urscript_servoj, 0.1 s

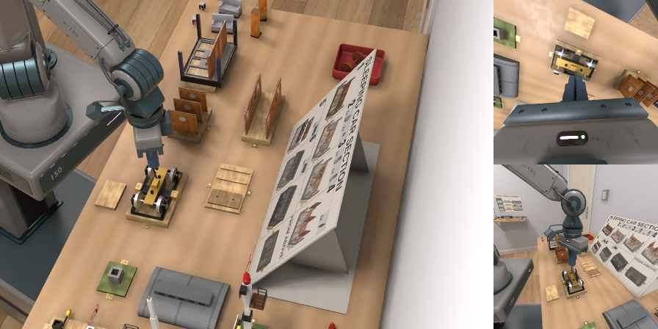R joints 43 7 41 119 -5 56 -43, 445 -31 119, 0 1 -100, -69 72 0, 2. Torso joints 384. Camera 1103 -671 1190, -36 52 -77, 83 55 -1
servoj([0.7545, 0.1293, 0.7203, 2.0703, -0.0946, 0.9750, -0.7452])
rq_move(250)
set_torso([0.384])

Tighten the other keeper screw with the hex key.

servoj([0.8603, 0.1598, 0.8202, 2.0528, -0.1336, 0.9867, -1.2197])
rq_move(255)
